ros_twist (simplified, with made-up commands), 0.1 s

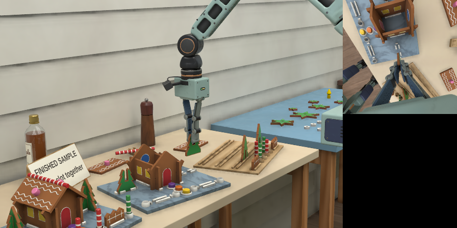R 532 113 127, 0 0 -100, 98 -18 0, 7. Base. Camera -417 1389 549, 61 -76 -22, -78 -62 -3

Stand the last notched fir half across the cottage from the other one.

twist: {linear: {x: 0.007, y: 0.091, z: -0.100}, angular: {x: 0.01, y: 0.04, z: -0.11}}
gripper: {position: 0.007}
cmd_vel: {linear: {x: 0.000, y: 0.000}, angular: {z: 0.00}}
